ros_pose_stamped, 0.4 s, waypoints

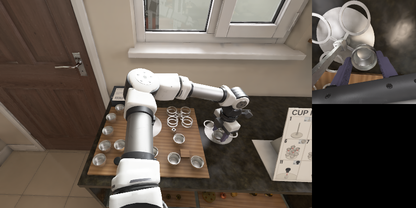R 575 -417 55, 1 0 -100, -100 -3 -1, 53. Base. Head -15 43. Camera 250 -22 635, 71 -19 -68, -26 -97 0
pose: {position: {x: 0.5747, y: -0.4169, z: 0.0549}, orientation: {x: -0.718, y: 0.696, z: -0.004, w: 0.001}}
gripper: {position: 0.0525}
base: {forward: 0.0000, left: 0.0000, turn_left: 0.000}
head: {pan: -0.263, tilt: 0.749}

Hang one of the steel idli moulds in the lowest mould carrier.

pose: {position: {x: 0.5747, y: -0.4169, z: 0.0527}, orientation: {x: -0.718, y: 0.696, z: -0.004, w: 0.001}}
gripper: {position: 0.0645}
base: {forward: -0.0001, left: -0.0001, turn_left: 0.000}
